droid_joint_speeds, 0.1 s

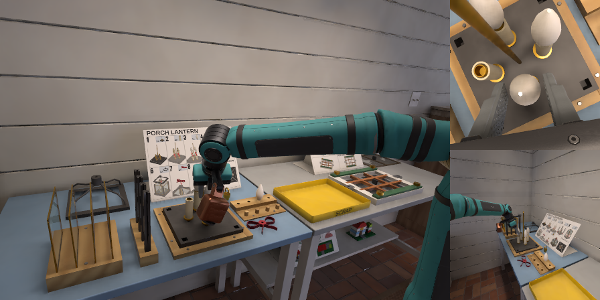R joints -30 0 104 -26 65 -112, 657 237 153, 38 -24 -89, -50 -87 2, 41. Base. Camera 78 728 555, 69 -65 -31, -67 -74 7

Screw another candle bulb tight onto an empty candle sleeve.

[0.21, -0.12, 0.14, 0.64, -0.50, -1.83, 0.63, 0.000, 0.000, 0.00]
